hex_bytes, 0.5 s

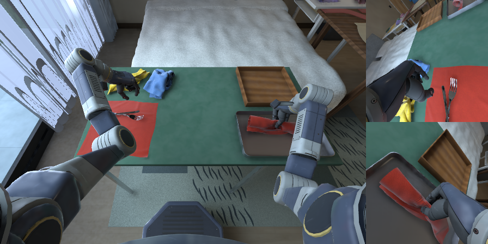R 419 616 404, 9 95 -29, 0 29 96, 0, tips 16 35 125, 23 49 125, 4 49 126, -13 47 122, -27 49 109. L -230 540 503, 0 100 0, -85 0 -53, 14, tips 15 -26 124, 15 -68 125, 6 -44 74, -10 -40 66, -22 -39 59. Base. Head 0 57. Camera 1452, 0 83 56, 100 0 0

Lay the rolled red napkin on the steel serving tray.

8018AC7F7540825837FFF800800800800800800800800800800800800800800800800800800800800800D8F800800800800800800800800800800800800800800800800800800800800
